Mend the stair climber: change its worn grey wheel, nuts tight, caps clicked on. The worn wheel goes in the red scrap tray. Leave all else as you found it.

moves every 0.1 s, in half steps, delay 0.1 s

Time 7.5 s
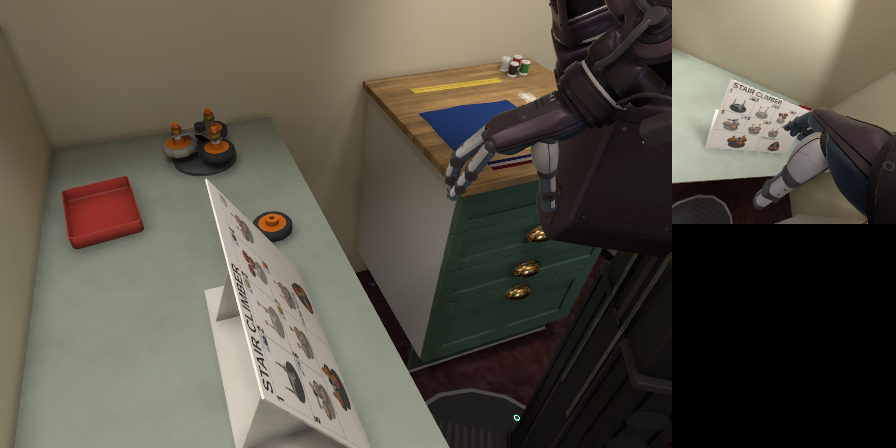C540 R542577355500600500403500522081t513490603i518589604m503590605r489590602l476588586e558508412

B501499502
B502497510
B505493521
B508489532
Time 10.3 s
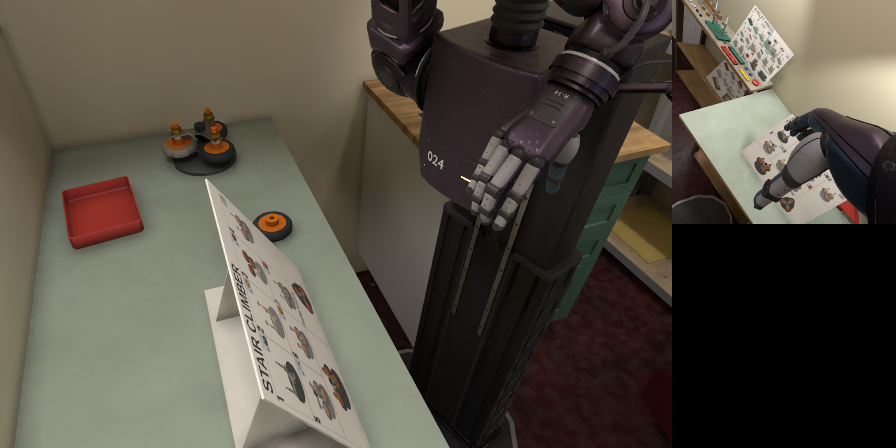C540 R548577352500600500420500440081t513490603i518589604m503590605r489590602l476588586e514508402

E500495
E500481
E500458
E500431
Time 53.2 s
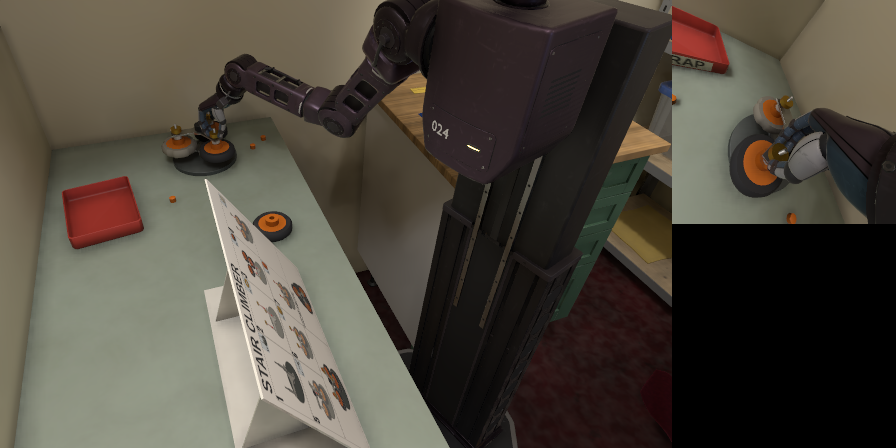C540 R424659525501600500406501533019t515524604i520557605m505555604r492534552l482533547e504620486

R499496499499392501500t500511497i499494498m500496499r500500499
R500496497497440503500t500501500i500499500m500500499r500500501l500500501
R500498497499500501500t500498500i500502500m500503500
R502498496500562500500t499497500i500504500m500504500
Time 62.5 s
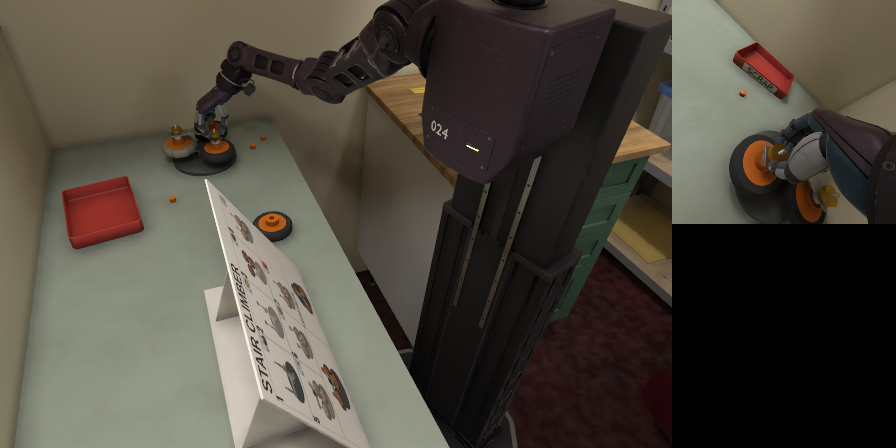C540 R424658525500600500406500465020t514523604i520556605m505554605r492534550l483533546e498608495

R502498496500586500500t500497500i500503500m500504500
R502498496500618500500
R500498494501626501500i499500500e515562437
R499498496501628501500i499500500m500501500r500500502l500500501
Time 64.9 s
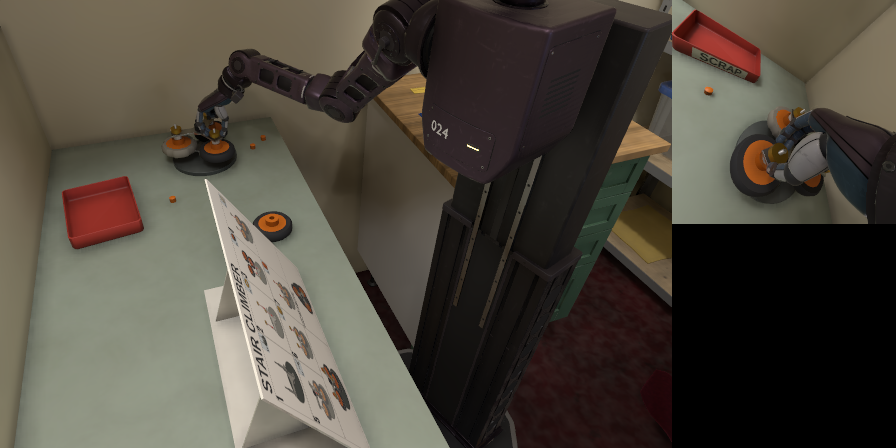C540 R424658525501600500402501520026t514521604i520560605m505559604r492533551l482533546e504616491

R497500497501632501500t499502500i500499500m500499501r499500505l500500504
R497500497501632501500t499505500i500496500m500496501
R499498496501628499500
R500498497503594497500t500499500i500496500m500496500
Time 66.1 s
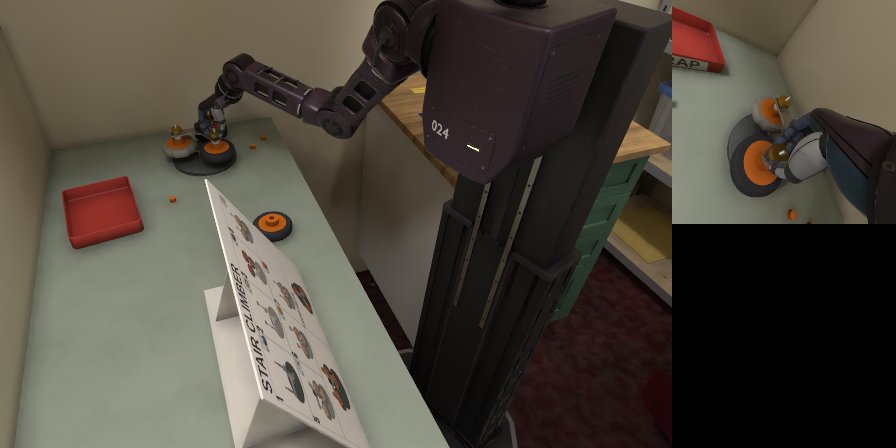C540 R424658525501600500407501538019t514524604i520556605m504555605r492533552l482533547e503622483

R499498499499372501500t500517494i499491497m500492497
R499496499499408501500t500508498i500496499m500496499
Rt500499500i500501500m500501500r500500501l500500501
R500498497499522501500t500498500i500503500m500503500
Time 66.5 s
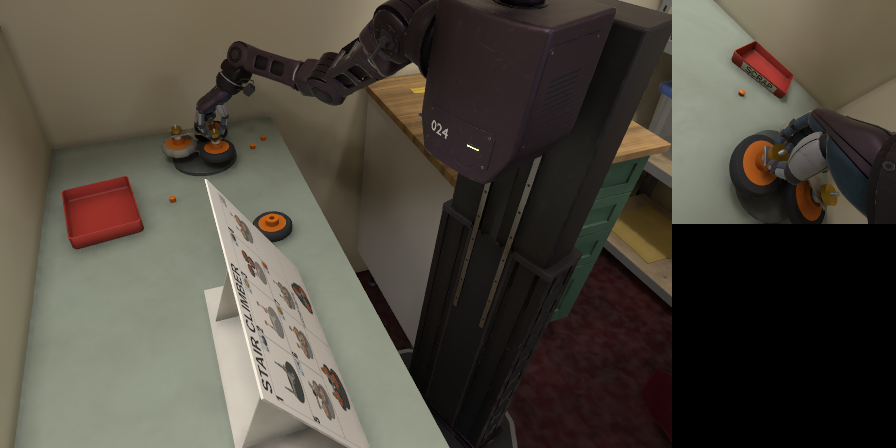C540 R424658525501600500406501466019t514523604i520556605m504554605r492533550l482533545e498609495

R502498496500578500500t500497500i500504500m500504500
R503498494500612500500t500499500i500502500e546570455
R500498494500624500500t500499500m500502500
R499500496501630501500t499499500m500502500r500500501l501500501
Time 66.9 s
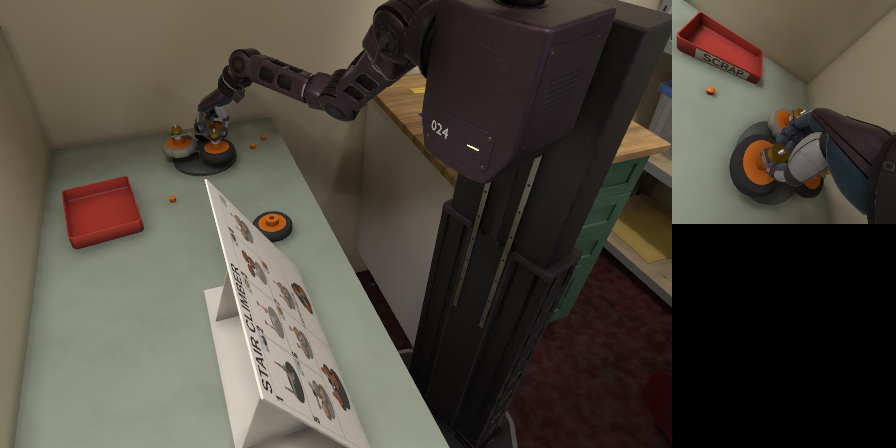C540 R424658525501600499402501519026t514520604i520560605m504558605r492533551l482533547e504616491

R497500497503630500500t499501500m501500500r500500503l500500503
R497500497501630499500t499504500i500496500m501496500r500500504l500500503
R497498497501630499500e405496421
R499498496501600499500t500499500i500496500m500496500
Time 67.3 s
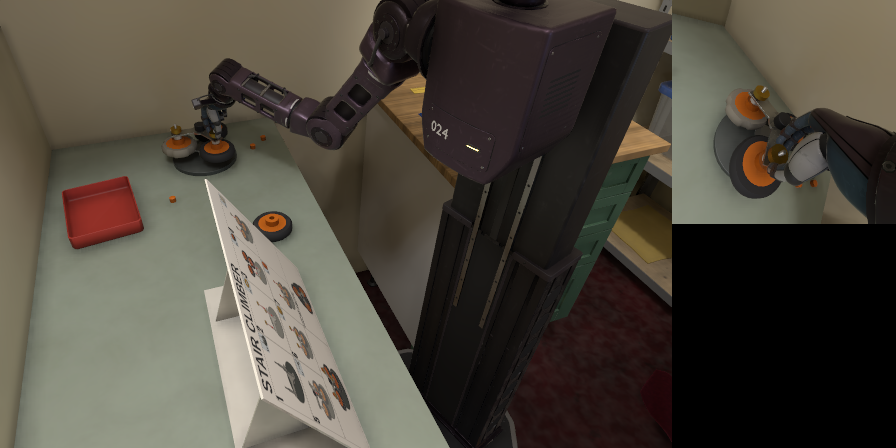C540 R424658525500600499453501588023t513522604i520558605m505557605r492533555l482533549e498624476

R500498494501550499500t500501500i500501500m500501500
R501498499501484499500t501510498i499498500m500497499r500501499l501500499
R504500499500422497500t502518495i499494498m500493497r500500498l501500498
R503500500501386499500t502520493i499491497m500490496r500500497
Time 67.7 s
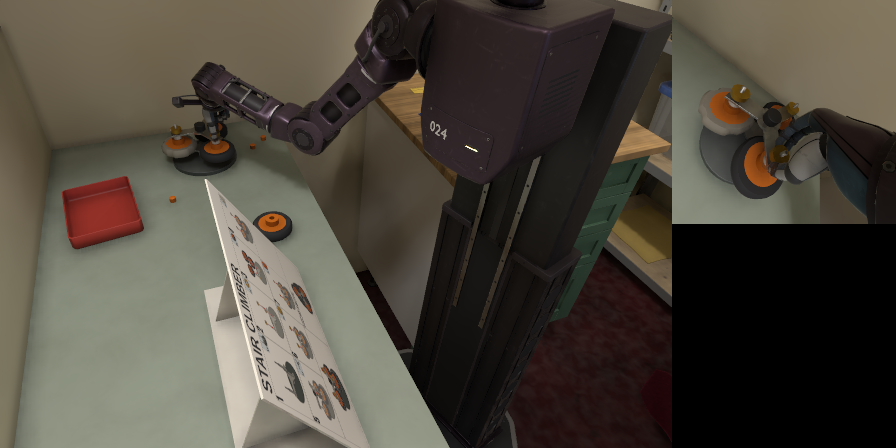C540 R423658525500600500472500596021t513523604i520556605m505557605r492534555l482533549e489623470

R503498500500372500500m500490496l500500498
R501498501499370501500t500519494i499490498m500490497r500500498l500500498
R500498500499368501500r500500498
R500498500499370501500r500500498l500500498e491434573
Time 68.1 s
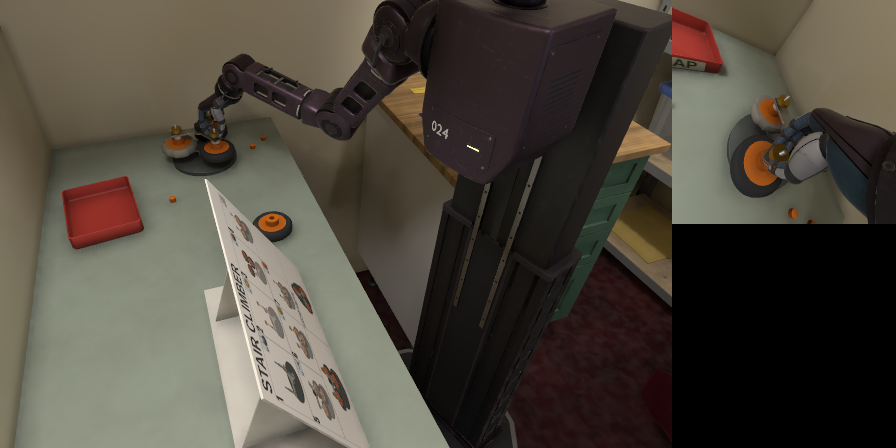C540 R424658525501600500408501540019t514524604i520556605m505555605r492533552l482533547e503622483

R500498500499370501500
R499496499499400501500r500500498l500501498
R499496499500448503500
hold
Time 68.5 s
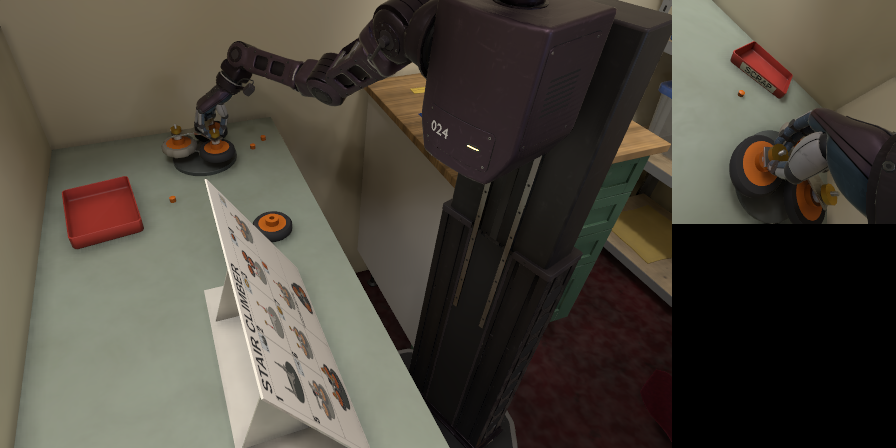C540 R424658525501600500406501466019t513524604i520555605m505555605r492533550l482534544e498609495

Rt500520493r500501499l500501499
hold
Rt500514496i499493498m500494498
Rt500504499i500498499m500498499r500499500
R500498497500512500500t500499500i500501500m500501500r500499501l500499501
R500500497500552497500t500497500i500503500m500503500
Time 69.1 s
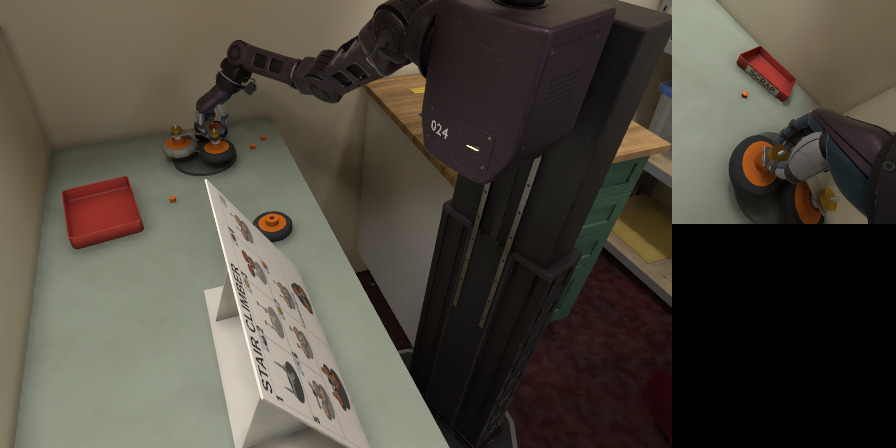C540 R424658525500600500407500463020t514523604i520556605m505555605r492534548l482535543e496607495

R503500497500594497500t500497500i500505500m500505500
R503500494500620500500i500503500e542570448
R500498494501626501500t500498500
R497498494501628501500r500500502l500500501
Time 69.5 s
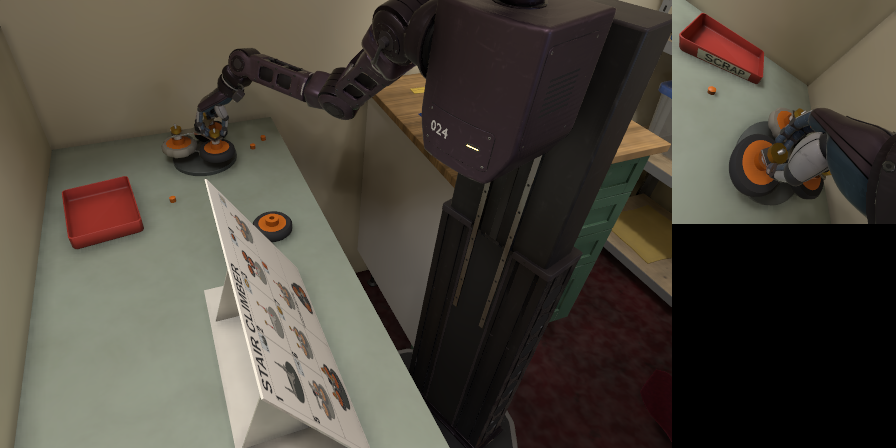C540 R424658525501600499401501517028t513520605i520560605m505559605r492533549l482534544e504617490

R497498497503630500500t499506500i499495500m500495500r500501506l501499506
R499500496503630500500t499506500
R499500496501622499500i500495500m500495500e407492426
R500498494501578499500t501505499i500499500m500499500l500500501
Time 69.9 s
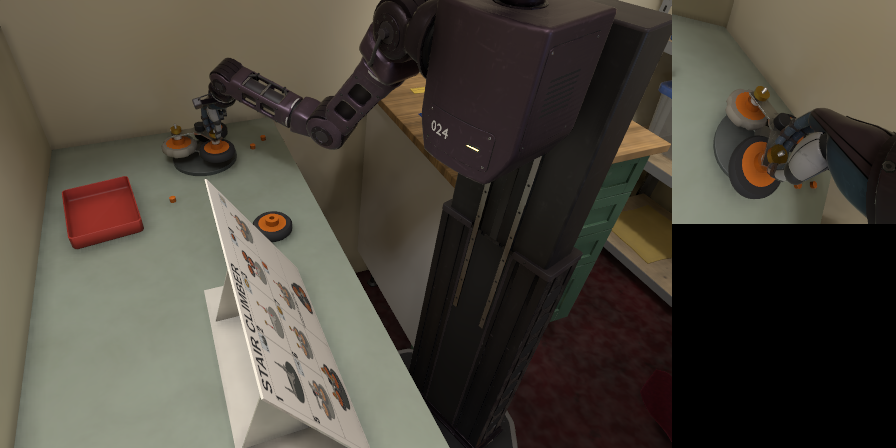C540 R424658525499600499452501587023t512522605i520557605m505557605r492534554l482533549e496624475

R500498497501526499500t502513496i499496498m500496498r500500498l500500498
R501500499501458499500t504520493i499492497m499492496
R503500500499406499500t504520493m499491496r500500497
R503498500500378500500t504520493i499490497m500490496l501500498
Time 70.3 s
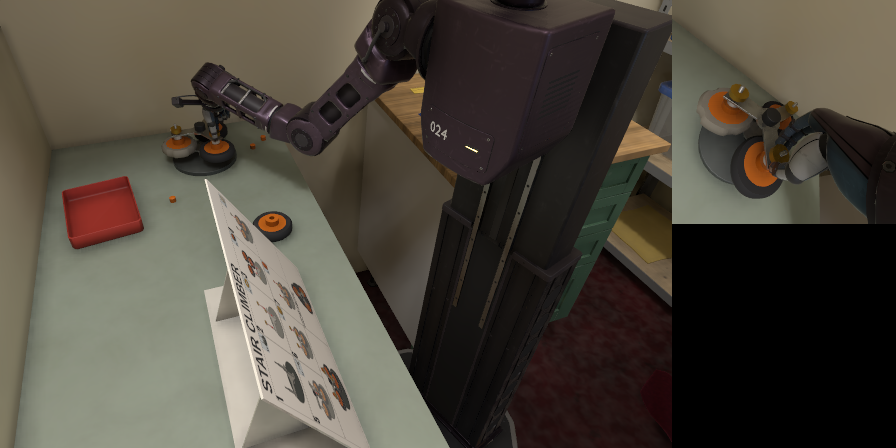C540 R424658525500600500473500596019t512524604i520556605m505556605r492534554l482533548e490624470

R500498500500370500500t502519494m500491497r500500498
R500498500500368500500r500500498l501500498
R499498499499370501500r500500498l500500498
R499498499499370501500
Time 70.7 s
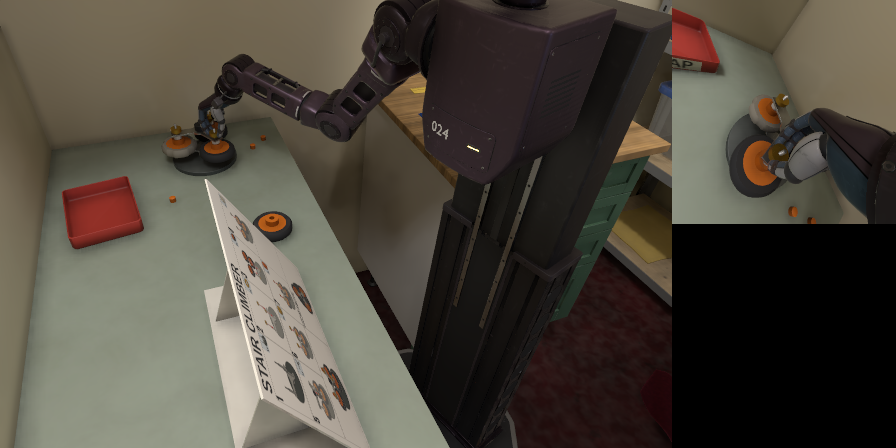C540 R424658525501600500409501542019t514524604i520556605m505555604r492534551l483533546e503622484

R499496499499376501500t500515495i499492498m500494498r500500499
R499496499500418503500t500505499i500497500m500498500
R500496497499474501500t500499500i500501500m500501500r500500501l500500501
R502498496500540500500t500497500i500503500m500504500e523530484
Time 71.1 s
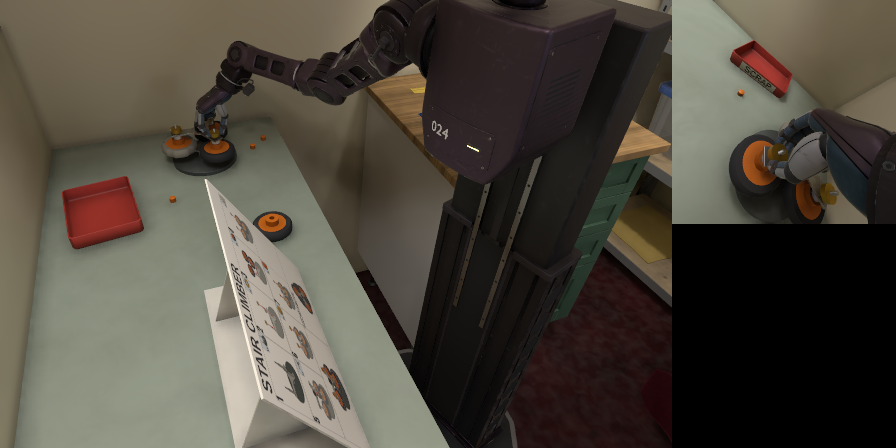C540 R424658525501600500406501466019t514523604i520556605m505554605r492534550l482533545e497608495

R502500496500590500500t500497500i500504500m500505500
R503498494500618500500m500503500
R500498494501626501500i500499500e511562435
R499498496501630501500t499499500i500499500m500501500r500500502l500500501
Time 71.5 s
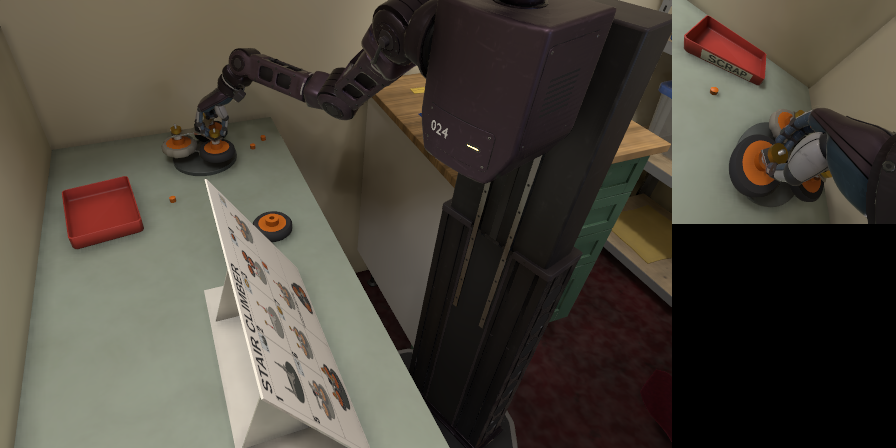C540 R424658525501600500401501514027t514520605i520560605m505559605r492534551l482533546e504617490

R496500496501632501500t499505500i500496500m501496501r499500505l500500504
R499500496501632499500i500496500
R499498496501626499500t499505500i500496500m500495500
R500498497501584499500t500505499i499499500m500499499e430484453
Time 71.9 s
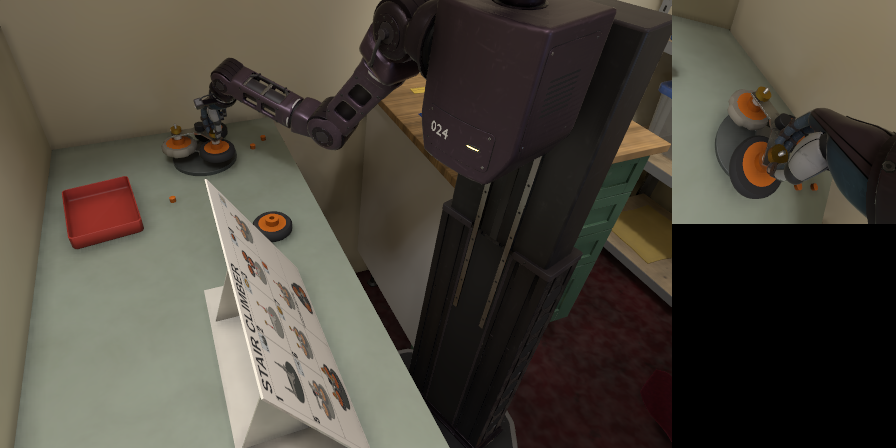C540 R424658525499600499449501586022t513522605i520557605m505557606r492534555l482533549e496624475

R500498497501530499500t502512496i498495498m500495497r500500498l500500498
R503498497501462499500t504520493i498492497m500492496
R501498499501410499500t504517494i499493498m500493497r500500497l501500498
R503496500500378500500t503512497i500494499m500495498l501501498
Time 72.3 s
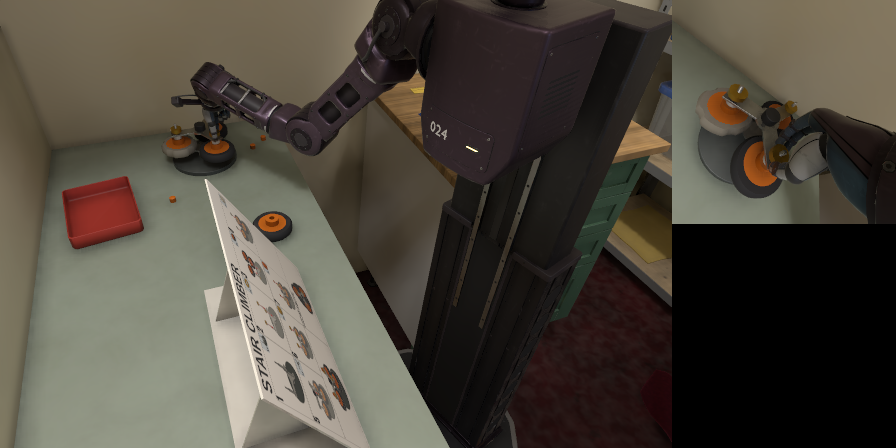C540 R424658525500600499474500597019t512524604i519556605m505556605r491534554l482533548e490624469

R500496500500372500500t502514496i499493498m500494498r500500498
R500496500500368500500t501516495i499491498r500500498l500500498
R499496499499370501500t501518494i499490497m499492497r500500498l500500498
R499496499499370501500r500500498
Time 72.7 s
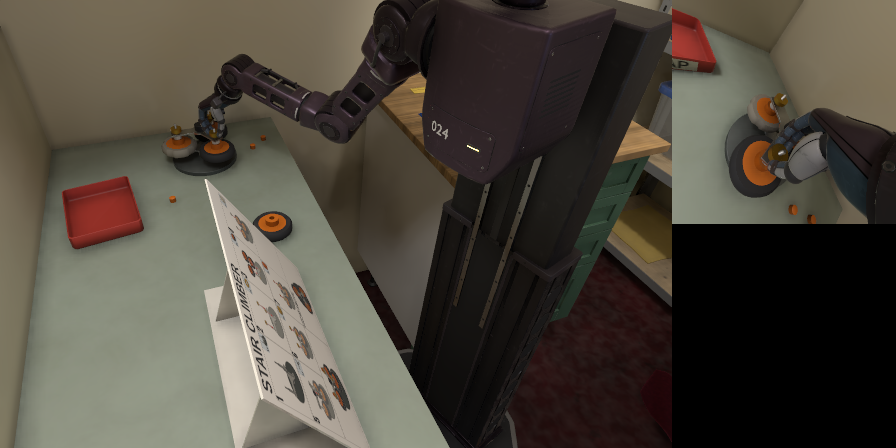C540 R424658525501600500410501544019t514524604i520556605m505555605r491534551l482534546e503622483

R499496499499376501500t501516495i499491498m500493498
R499494499499416501500t500506498i499497499m501498499r500501500
R499494496499468501500t500499500i500501500m501502500r500500501l500500501
R500496494500534500500t499497500i500503500m500504500e518524487
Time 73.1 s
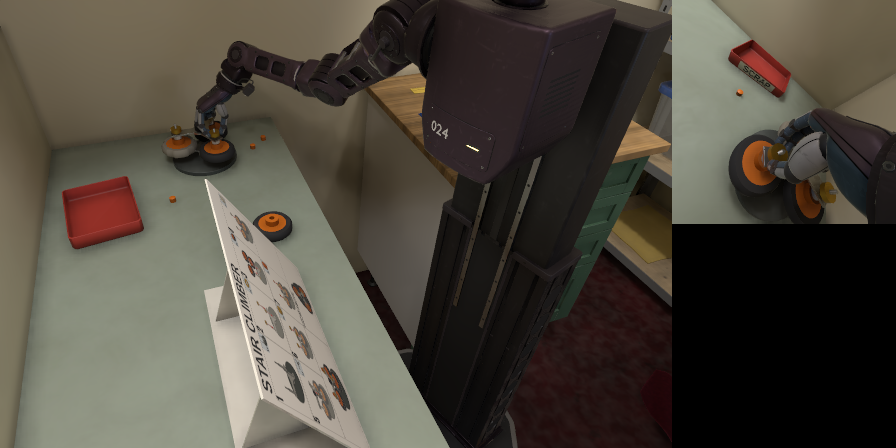C540 R424658525500600500406501467019t515524604i520556605m505554605r492534550l482534545e498608495

R502498496500586500500t500498500i500504500m500505500
R504500496500618500500t500499500i500502500m500503500
R502500496500628500500i500501500e514564435
R499500496501632501500t500499500r500500502l500500501
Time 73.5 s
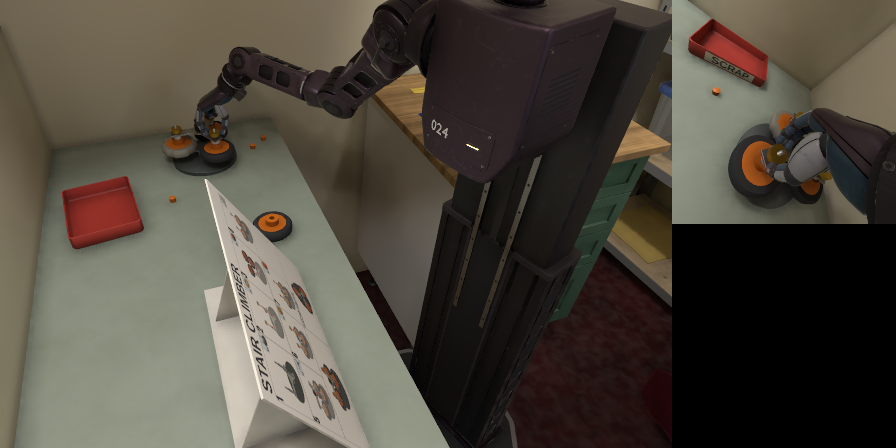C540 R424657525501600500401501511027t514520604i520560605m505559604r492534551l482534546e504616491

R496500496501632501500t499504500i500497500m500498501r500500505l501499504
R497500497503630500500t499505500i500496500m500496501
R500500497501628499500i500496500
R500498497501590499500t500502500i500499500m500499500l500500501e426484449
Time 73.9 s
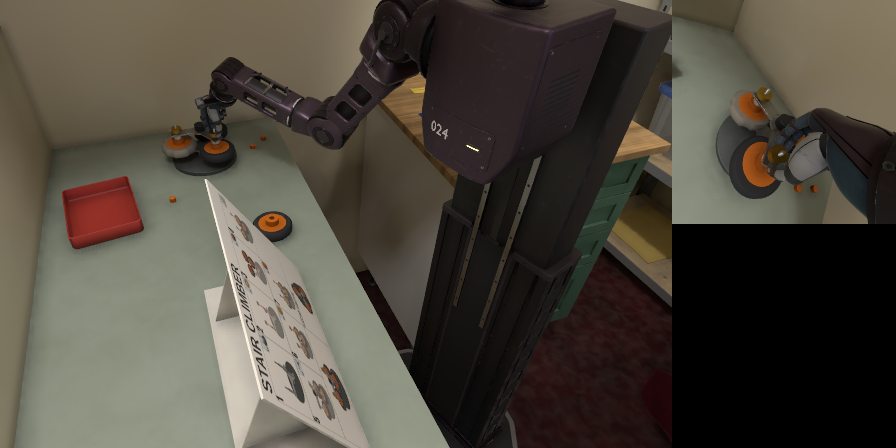C540 R424658525499600499447501585023t513522605i520557605m505557605r492533555l482533549e497624475

R500498497501538499500t501510497i499496499m500496498r500500499l500500499
R500498497501470499500t503518494i499493498m499493497r500500497l500500498
R501498499501414499500t503519494i499492498m499492497
R503496500500380500500t503514496i499494498m500494497r500500498l501500498
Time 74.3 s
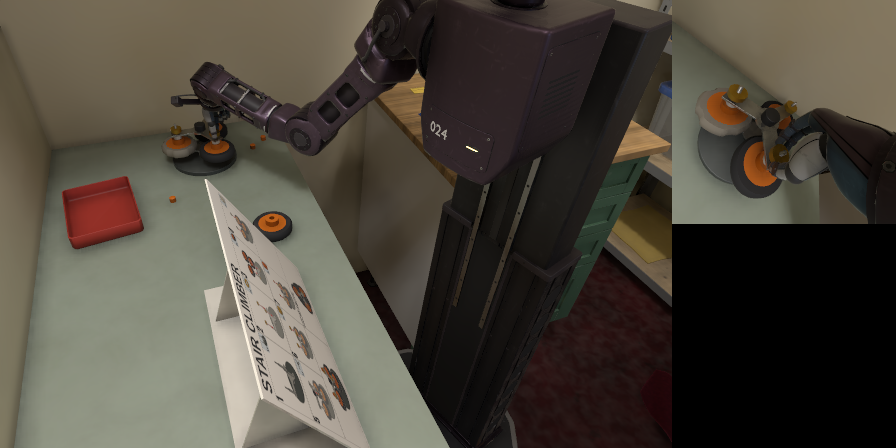C540 R424658525500600499476501597020t512524604i520556605m505556605r492534554l482533549e489623469

R501496501500370500500t502515495i499493498m500494497r500500498l501501498
R500496500500370500500t501517494i499491497m500493497r500500498
R500496500499372501500t501519493r500500498l500500498
R500496500499370501500t500518494r500500498l500500498
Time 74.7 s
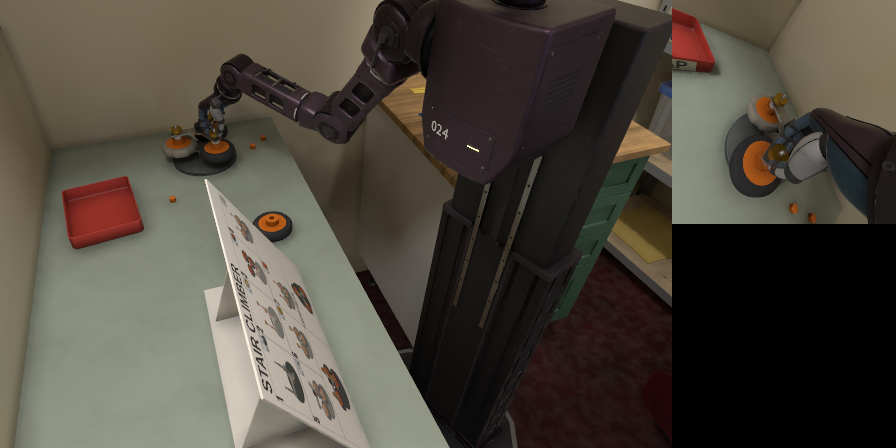C540 R424658525501600500411501546019t514524604i520556605m505555604r492534552l483534546e503622483

R499496499499374501500t500516495i499492498m500494498
R499494499498410504500t500506498i500497499m500498499r500501500l500501500
R499494499497462503500t500499500i500501500m500501500r500500501l500500501
R499496496500528500500t500497500i500503500m500503500
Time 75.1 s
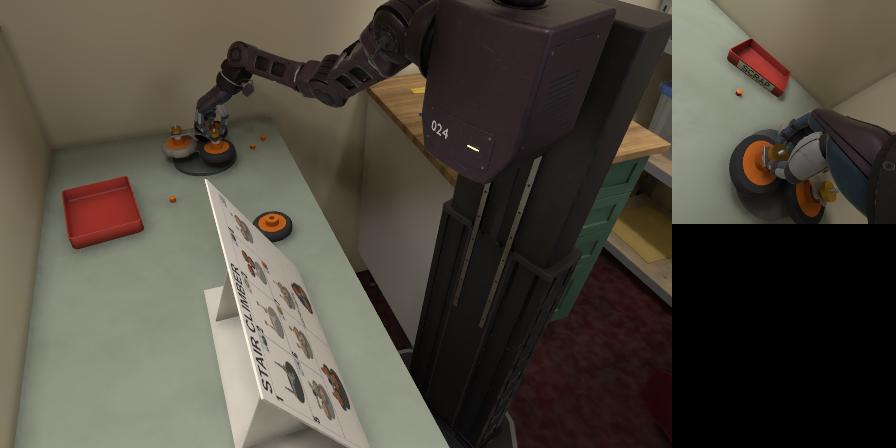C540 R424658525500600500405501468019t514524604i520557605m504555604r492534550l482534545e498609495

R500498494501582499500m500504500e544556471
R503500494500616500500t500499500i500501500m500502500
R502498496499626501500
R499500496501628501500t500499500m500501500r500500501l500500501e482552424
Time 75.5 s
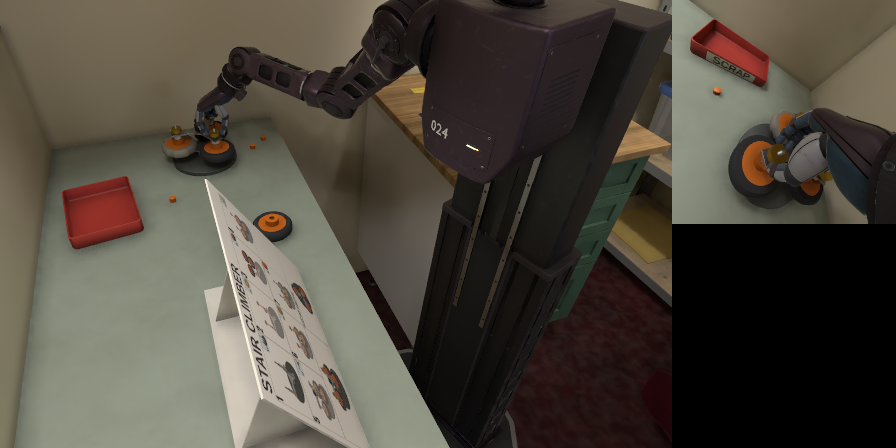C540 R424657525501600500401501510026t514521604i520559605m504558604r492534551l482533546e504616490

R497502497503628500500t499502500m501500501r500500505l500499504
R499502496501630499500t499504500i500497500m501497501
R500498497501630499500e400494413
R499498496501596499500t500499500i500496500m500496500e411484430
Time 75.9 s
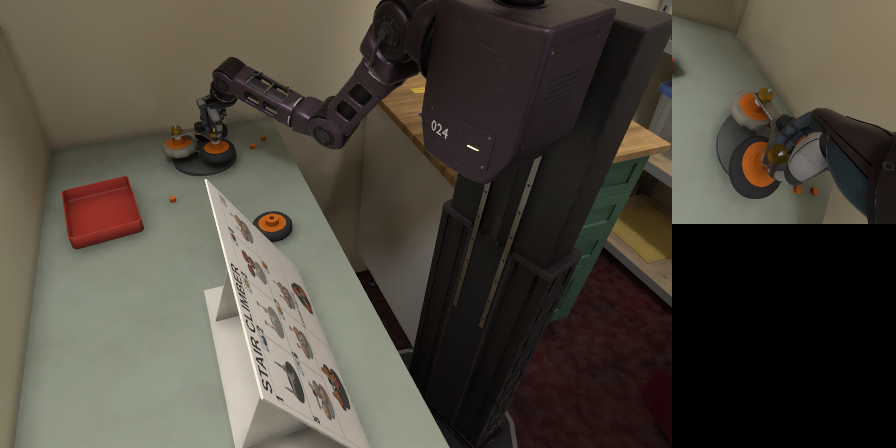C540 R424658525499600499445501584024t513521604i520558605m505558605r492533555l482533549e497624475

R497498494501546499500t500501500i500501501m500499500
R502500496t501510498i499498500m500496499r500500499
Rt502518495i499494498m500492497r500500497l501501498
Rt502521493i499491497m499490496
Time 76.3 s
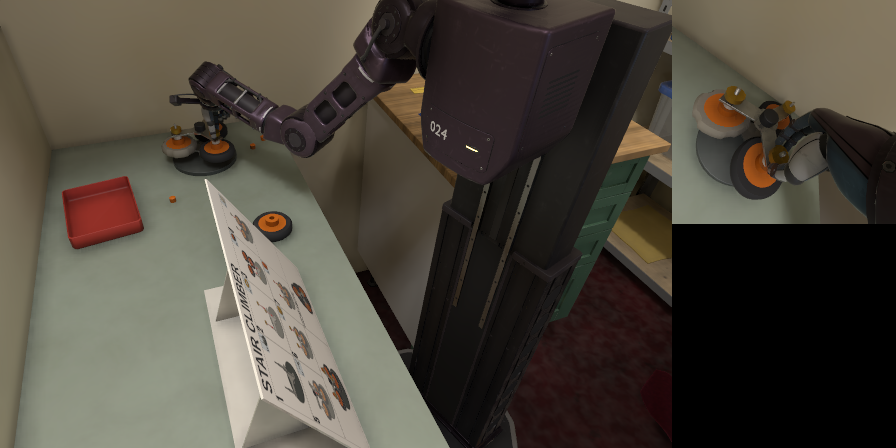C540 R423657525499600500485500599022t512522605i520557605m505556606r492533555l482532550e486623466

R501500499t501516495i499494498m499491496r500500497l501500498
Rt501513496i499495498m500493497l500500498
R503500500r500500498l500500498
Rr500500498l500500498
R503500500r500500498l500500498
hold
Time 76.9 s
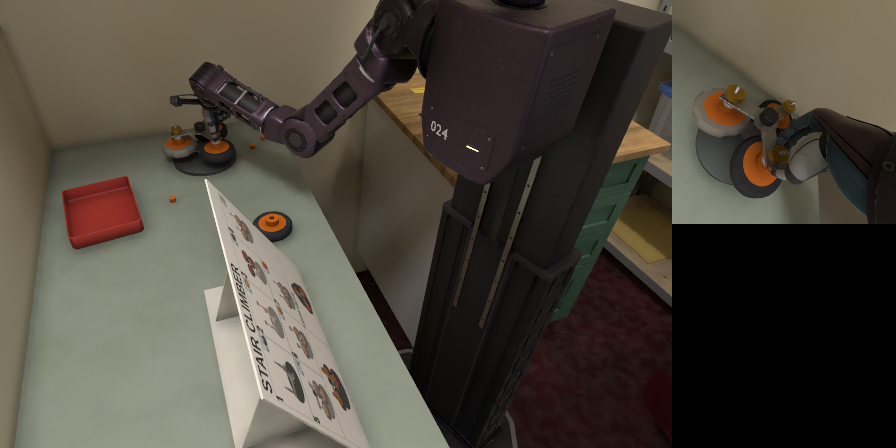C540 R424658525499600500485500599020t512523604i520556604m506555605r492533550l482533545e486623466

Rr500501498l500501498
Rt502516495i499494499m499492497
Rt502519494i499493499m499491497
Ri499492498r499501499l500501499e493496495
R500500500500486500500
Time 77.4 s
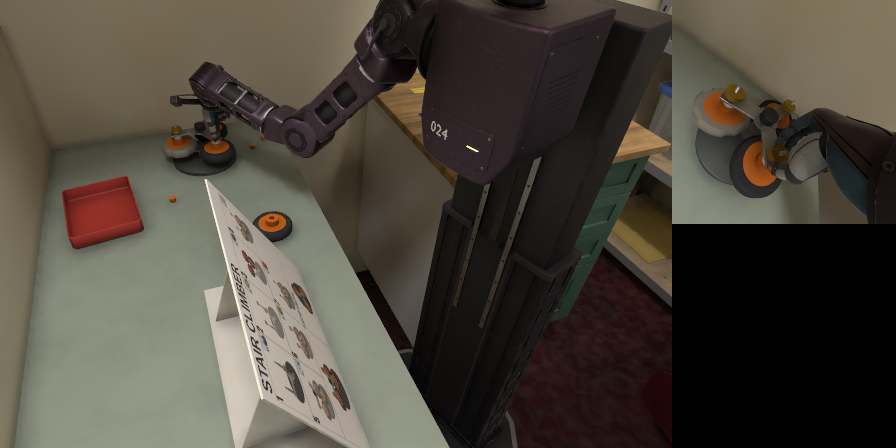C540 R424658525500600500485500599019t512523604i520555605m505555605r492534548l482534543e486623466

R500500500500440500500
R503500500500398500500t501517494i499494498m500493497r500501499
R503498500500376500500t502519494i499493498m500492497
R501498501500370500500
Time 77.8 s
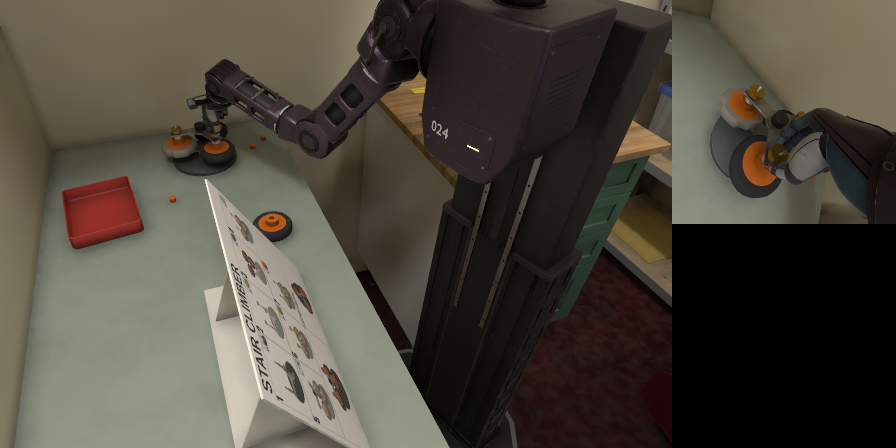C540 R424658525500600499442501581019t513524604i520556605m505554605r492535547l482535543e492625469

R500498500499370501500r500501500
R500498500499370501500t501519494e511446585
R499498499499370501500
R500496497498384504500e460410572
